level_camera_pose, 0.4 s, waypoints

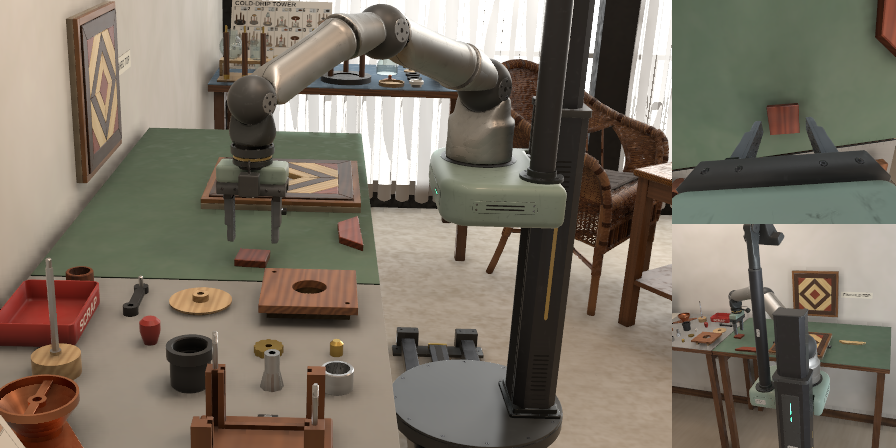R -121 522 1436, 1 100 0, 100 -1 -8, 61. Base. Camera 569, 1 33 94, 100 -3 0
R470630609501600500600499492061 B500500500

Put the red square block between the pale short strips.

R469631608500600501600500492061
